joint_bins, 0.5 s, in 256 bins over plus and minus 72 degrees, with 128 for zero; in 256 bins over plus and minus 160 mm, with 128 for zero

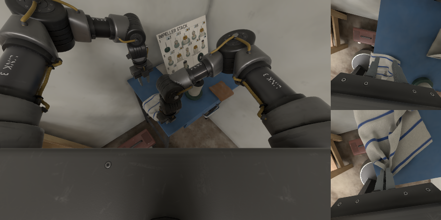R joints 86 -2 -113 114 -70 -19 -12, 370 -8 847, 9 6 -99, 59 -81 0, 3. L joints 98 11 -114 81 -69 12 15, 577 122 933, -1 0 -100, 58 -82 0, 36. Torso joints 764. Base. Head 0 62. Camera 115 -1 1441, 47 0 -88, 0 -100 0

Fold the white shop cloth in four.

128 128 128 129 128 128 128 8 128 128 127 128 129 128 129 82 128 128 128 128 128 128
